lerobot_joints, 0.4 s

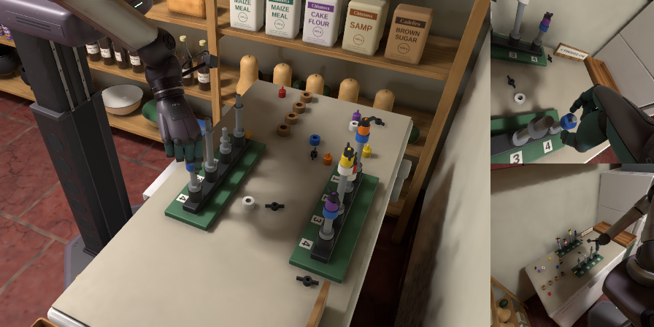R joints 61 70 46 125 35 -58 -53, 448 -144 156, 3 -2 -100, 80 -60 3, 22, tips 15 21 124, 15 72 126, 7 44 68, -10 41 61, -21 39 56. Torso joints 932. Base. Camera 870 -681 739, -36 66 -66, 88 48 0
{"j1.pos": 60.9, "j2.pos": 70.1, "j3.pos": 45.8, "j4.pos": 124.7, "j5.pos": 34.9, "j6.pos": -58.3, "j7.pos": -52.5, "grip.pos": 23, "thumb_x.pos": 14.8, "thumb_y.pos": 21.3, "thumb_z.pos": 124.2, "index_x.pos": 15.0, "index_y.pos": 72.5, "index_z.pos": 125.6, "middle_x.pos": 6.8, "middle_y.pos": 43.7, "middle_z.pos": 68.0, "ring_x.pos": -10.0, "ring_y.pos": 41.3, "ring_z.pos": 60.6, "little_x.pos": -21.4, "little_y.pos": 39.5, "little_z.pos": 56.1, "t1.pos": 932.0, "forward.pos": 0.0, "left.pos": 0.0, "turn_left.pos": 0.0}

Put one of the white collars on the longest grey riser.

{"j1.pos": 60.9, "j2.pos": 62.2, "j3.pos": 50.4, "j4.pos": 126.6, "j5.pos": 43.9, "j6.pos": -55.8, "j7.pos": -55.4, "grip.pos": 24, "thumb_x.pos": 14.8, "thumb_y.pos": 20.4, "thumb_z.pos": 124.2, "index_x.pos": 15.0, "index_y.pos": 73.4, "index_z.pos": 125.6, "middle_x.pos": 5.8, "middle_y.pos": 43.7, "middle_z.pos": 74.0, "ring_x.pos": -10.0, "ring_y.pos": 40.8, "ring_z.pos": 64.4, "little_x.pos": -21.4, "little_y.pos": 39.5, "little_z.pos": 58.1, "t1.pos": 932.2, "forward.pos": -0.2, "left.pos": 0.0, "turn_left.pos": 0.0}
